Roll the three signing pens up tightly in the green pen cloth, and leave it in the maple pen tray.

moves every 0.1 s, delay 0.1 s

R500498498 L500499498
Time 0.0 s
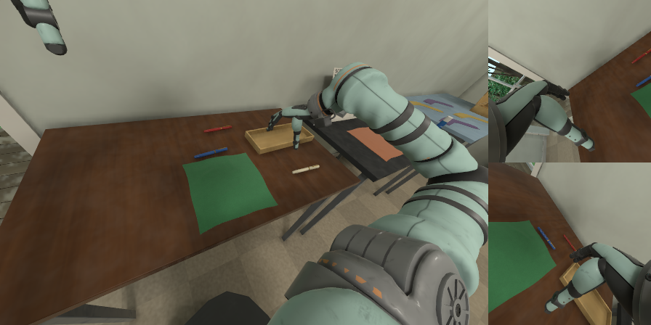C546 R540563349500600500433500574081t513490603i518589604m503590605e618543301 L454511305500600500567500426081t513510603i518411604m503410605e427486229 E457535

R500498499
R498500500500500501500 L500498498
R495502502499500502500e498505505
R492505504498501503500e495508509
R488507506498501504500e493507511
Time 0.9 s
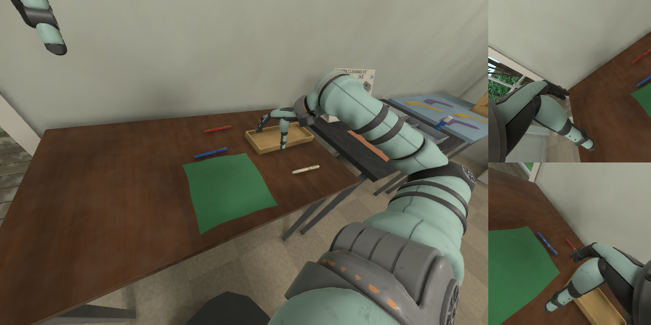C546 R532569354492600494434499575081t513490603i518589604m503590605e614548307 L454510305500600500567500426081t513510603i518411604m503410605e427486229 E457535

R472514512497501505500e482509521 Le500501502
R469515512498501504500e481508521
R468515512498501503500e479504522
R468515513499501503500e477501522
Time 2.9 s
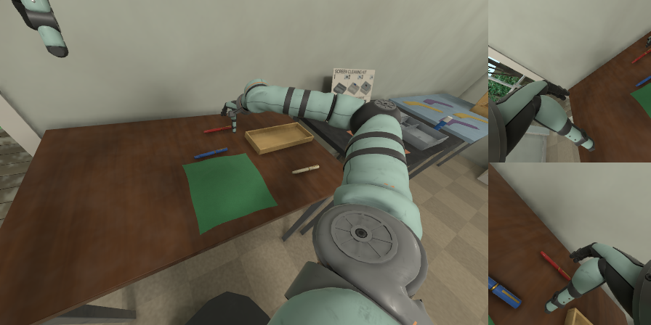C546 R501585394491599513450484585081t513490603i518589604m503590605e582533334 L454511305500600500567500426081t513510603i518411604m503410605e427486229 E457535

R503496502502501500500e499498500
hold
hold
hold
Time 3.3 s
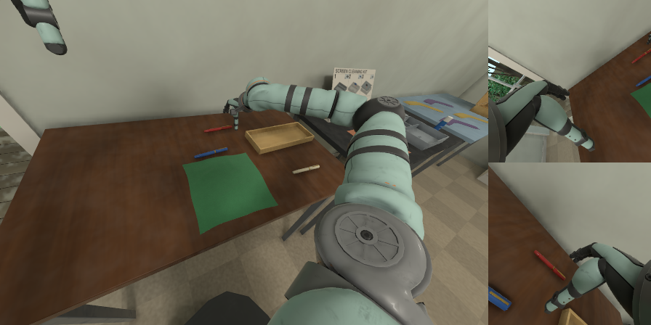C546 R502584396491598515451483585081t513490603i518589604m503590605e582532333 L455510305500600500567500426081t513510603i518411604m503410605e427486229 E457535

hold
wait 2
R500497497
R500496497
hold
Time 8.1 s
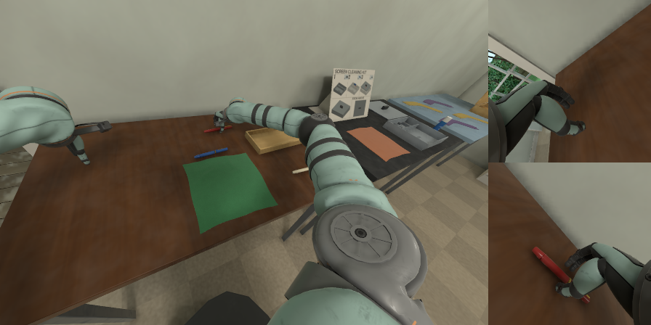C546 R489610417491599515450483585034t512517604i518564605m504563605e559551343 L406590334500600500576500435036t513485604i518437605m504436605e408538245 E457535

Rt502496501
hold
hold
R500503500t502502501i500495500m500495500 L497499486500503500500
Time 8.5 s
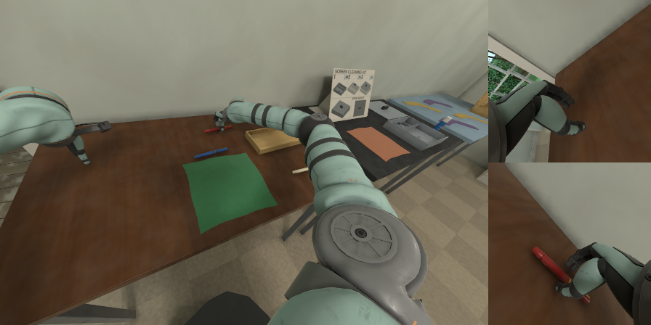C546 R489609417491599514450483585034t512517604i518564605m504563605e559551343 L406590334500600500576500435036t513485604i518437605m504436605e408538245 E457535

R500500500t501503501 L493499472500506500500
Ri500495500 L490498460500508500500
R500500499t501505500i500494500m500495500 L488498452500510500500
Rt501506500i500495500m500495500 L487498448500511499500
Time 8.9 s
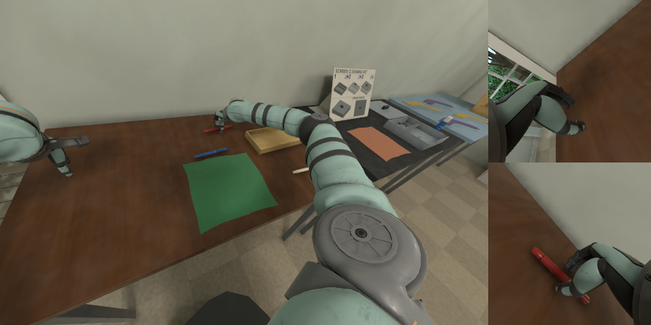C546 R490609416491599514450484585029t512517605i518559605m504559605e559551343 L403590320499600501569501428036t513485604i518437605m504436605e399537234 E457535

Rt501506500i500494500m500495500 L487498447499511499500
Rt501506500i500494500m500495500 L488498447499511499500
Rt501506500i500494500m500495500 L488498447499511500500e486495445
Rt500505500i500494500m500495500 L487498447499511500500e491494444
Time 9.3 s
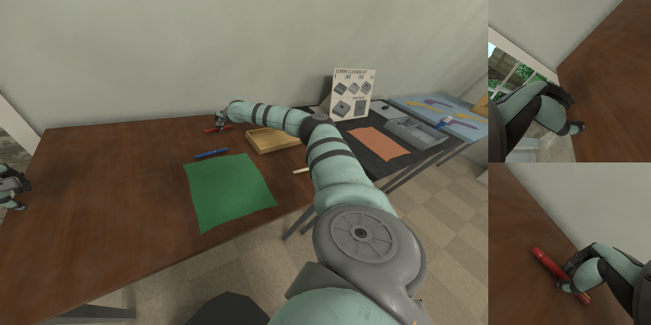C546 R490609416491599514450483585018t512522605i518553606m504553605e559551343 L398590300500600501557501418036t513486604i518437605m504436605e388535210 E457535

Rt500506500i500494500m500495500 L487498447499511499500e495496442
Rt500501500i500499500m500495500 L487499447500511499500e501495444
R501498499t500505498i500496498m500499499 L488499449499511500500
R501490499t501510497i500493497m500498498 L489498454499509500500
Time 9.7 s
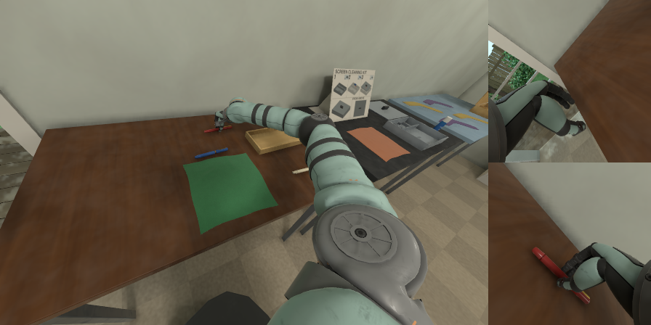C546 R490610417491599515450483585011t513525605i518549607m504549606e559551343 L392590278500600501543501410036t513486604i518437605m504436605e385533184 E457535

R499481497t501516495i499490496m500497498 L491499460499508499500
R494474489500499500500m500496498 L493498468500507499500
R487473478499499499500t502515495 L495499476500505500500
R481481467499498499500i500490496m500495498 L497499486
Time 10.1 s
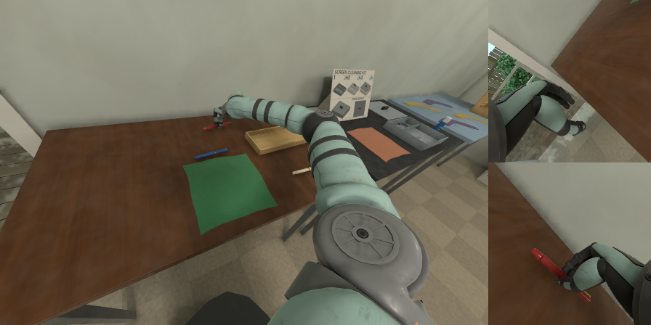C546 R487602414491599514449483585009t512527605i517548605m503549605e560548343 L387590260500600501530501405036t513486604i518437605m504436605e390530166 E457535

R476490459498498499500e498491501
R474495457498498499500
R473495457498497499500
R474493456498497499500
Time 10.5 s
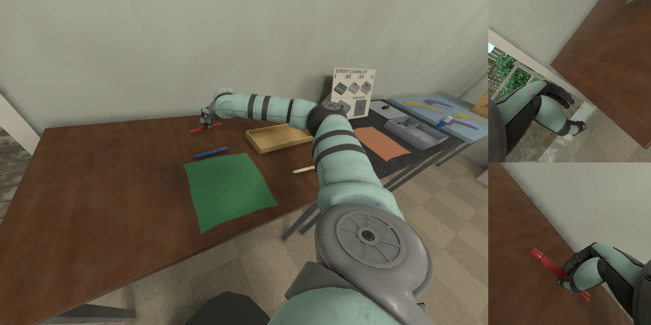C546 R479597398493599512447485584009t513527604i519548605m503549605e561543342 L387590257500600500529500404036t513486604i518437605m504436605e391529162 E457535

R475494456498498498500
R474494456498498498500
R473495456498497499500
R473495457498497499500e476498502
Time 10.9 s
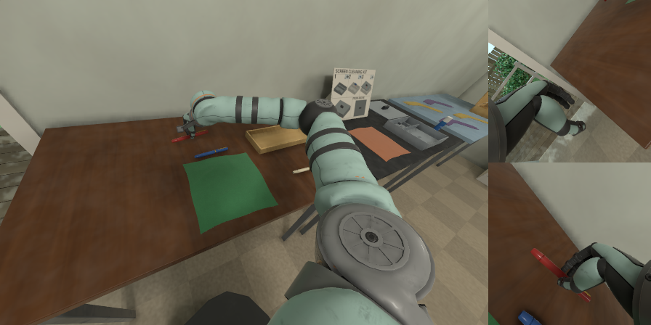C546 R465595376495599510443489582009t513527604i519548605m503549605e556542343 L387589257500600500529500404036t513486604i518437605m504436605e392529162 E457535

R474495457497497499500e474497501
R475494457497497499500e472499500
R475495457498498499500e470499499
R474495457498498499500
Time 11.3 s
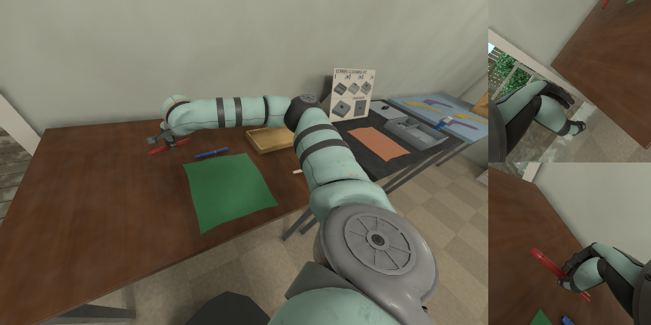C546 R454594357496600506440493580009t513527604i519548605m503549605e546541344 L387590257500600500529500404036t513486604i518437605m504436605e392529162 E457535

R474494457498497499500
R475495457498497499500
R475495457498497499500
R475494457498498499500
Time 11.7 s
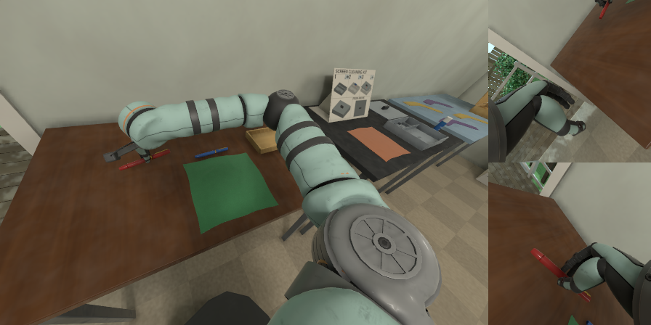C546 R443592340497600504437495578009t513527604i519548605m503549605e531540342 L387590257500600500529500404036t513486604i518437605m504436605e392529162 E457535

R476494459498498499500
R479495464498498499500
R482496469499498499500
R485496474499498500500
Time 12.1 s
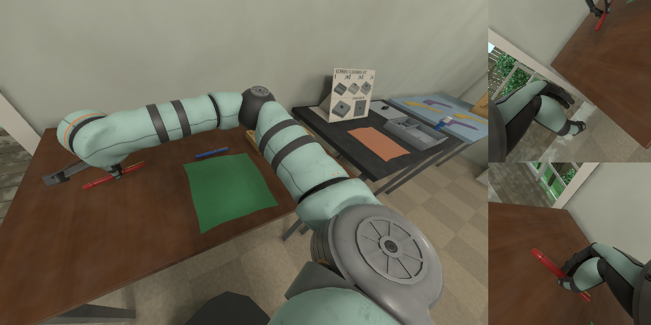C546 R431590321500600501435499576009t513527604i519548605m503549605e516539337 L387590257500600500529500404036t513486604i518437605m504436605e392529162 E457535

R489496479499498500500
R495497488
R499498496
hold
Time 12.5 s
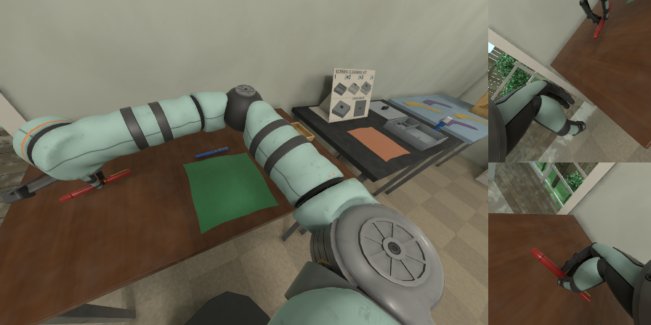C546 R427589314500600500433500574009t513527604i519548605m503549605e509538333 L387590257500600501529500404036t513486604i518437605m504436605e392529162 E457535

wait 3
R502498501
R503499502 L502498500
hold
hold
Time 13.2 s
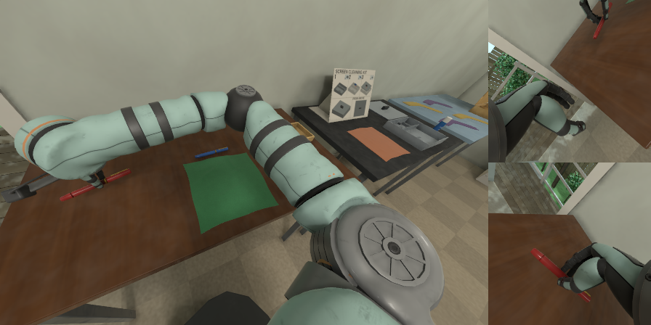C546 R427590314500600500433500574009t513527604i519548605m503549605e509538333 L387590257500600500529500404036t513486604i518437605m504436605e392529162 E457535

hold
L502499500
Rt503514495i498490496m501494497 B498493493
B495480479
B491466464
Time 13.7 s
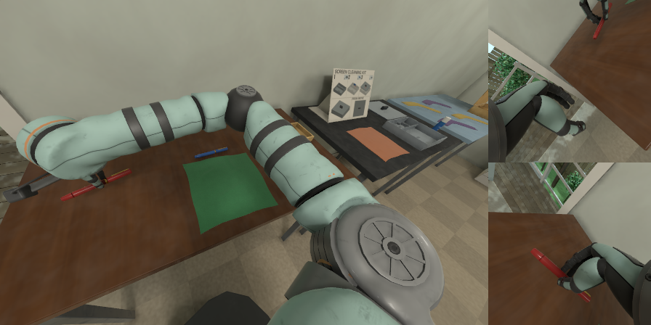C545 R428590314501600500433500574009t513527604i518548605m503549605e510538334 L388590258501600501529501404036t513486604i518437605m504436605e393529163 E457535

B487455453
B485448446
R503497499 B484446443
Rt501515496m500496499 B484448445
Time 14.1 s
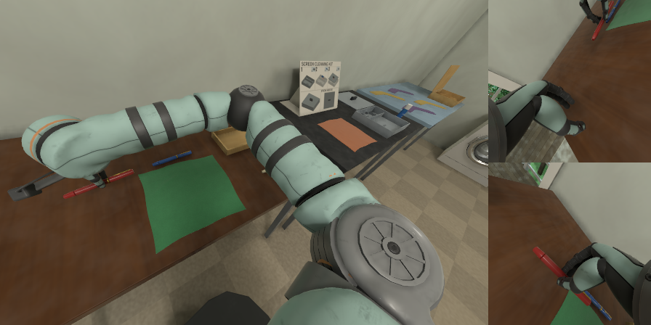C546 R428590315500600500433500574009t514526604i517548605m504548605e510538333 L388590258500600500529500404036t513486604i518437605m504436605e392529162 E457535

B486455451
B490466463
B494479477
hold
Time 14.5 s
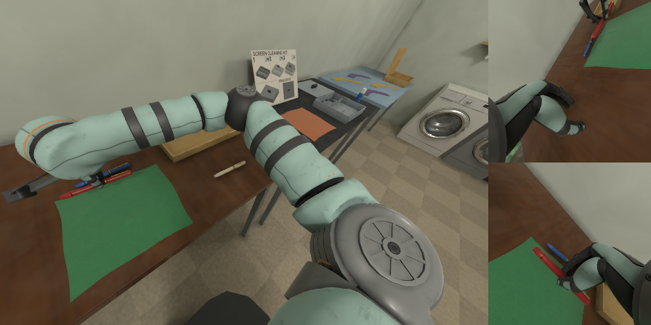C546 R427589314500600500433500574009t513526605i517548605m504548605e510538333 L387589257500600500529500404036t513486604i518437605m504436605e391529163 E457535

hold
hold
hold
hold
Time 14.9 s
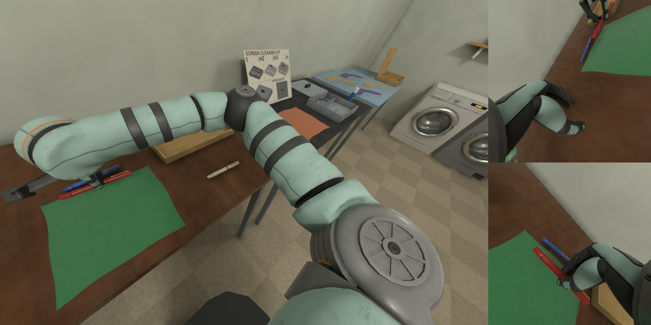C546 R427590314501600500433500574009t513527605i517548605m504548605e509538334 L387590257501600501530500404036t513486604i518437605m504436605e393529163 E457535

hold
hold
hold
hold
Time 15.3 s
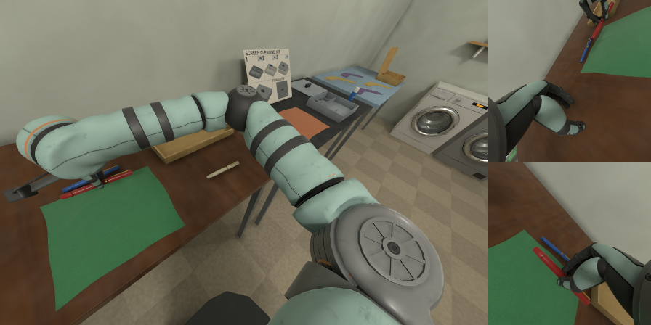C546 R427590314500600500433500574009t513527605i517548605m504548605e508538333 L387590257500600500529500404036t513486604i518437605m504436605e391529162 E457535

L501498500
Rt500514495i500490497m500495497 L502498500 E504500
E523502
E554504
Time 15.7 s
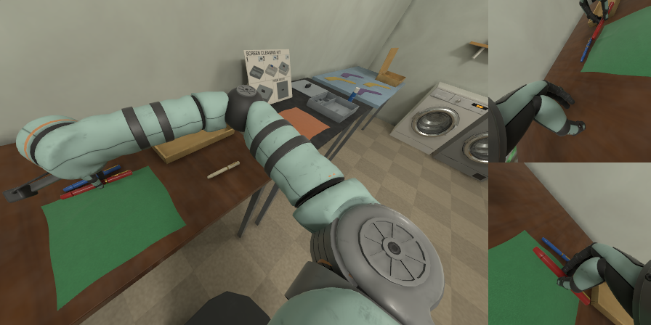C546 R428590314500600500433500574009t513527605i517548606m504548605e509538333 L388590258500600500529500404036t513486604i518437605m504436605e392529163 E458535

E587506
E610508
E616508
E605507
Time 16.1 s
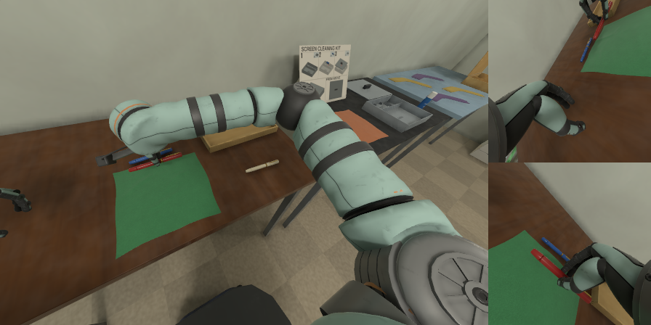C550 R456589333500600500459500591009t513526605i518548606m504548605e540537326 L401589292500600500499500400036t513486604i518437605m504436605e376528200 E476537

E576505
hold
hold
hold
